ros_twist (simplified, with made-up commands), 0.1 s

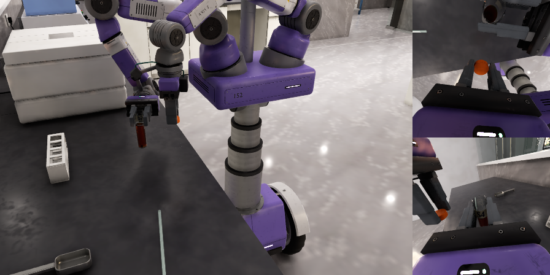R 213 -456 159, 95 -32 0, -32 -95 -1, 26. L 241 -366 166, 0 0 -100, -92 39 0, 33. Camera 1088 -599 588, -81 32 -49, 37 93 -1

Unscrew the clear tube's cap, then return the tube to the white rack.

right_twist: {linear: {x: -0.109, y: -0.146, z: 0.004}, angular: {x: 0.00, y: 0.01, z: -0.70}}
right_gripper: {position: 0.000}
left_twist: {linear: {x: -0.010, y: 0.005, z: -0.162}, angular: {x: 0.01, y: -0.01, z: -0.69}}
left_gripper: {position: 0.000}
